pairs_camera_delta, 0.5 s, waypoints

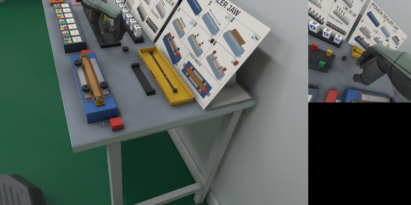R -166 -241 915, -7 74 67, 99 -4 15, 32, tips 20 30 149, 30 81 150, 9 81 150, -13 49 79. Base. Camera 1361, 7 -73 -68

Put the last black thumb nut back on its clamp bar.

position x=+48 y=-27 z=+70 rotation rx=+1.4 ry=-9.6 rz=-9.4 grip=-1 thumb thumb_x=+0 thumb_y=+0 thumb_z=+0 index index_x=+0 index_y=+0 index_z=+0 middle middle_x=+0 middle_y=+0 middle_z=+0 ring ring_x=+0 ring_y=+0 ring_z=+0 | base forward=+0 left=+0 turn_left=+0.0
